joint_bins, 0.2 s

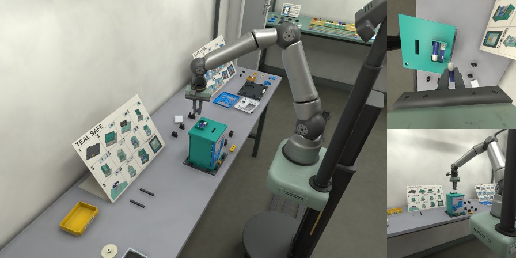R joints 26 27 49 102 -23 62 -75, 522 97 238, 0 0 -100, 96 27 0, 12. Torso joints 522. Camera 50 1105 989, 35 -71 -61, -89 -46 3

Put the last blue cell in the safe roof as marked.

125 120 131 135 133 127 162 0 129
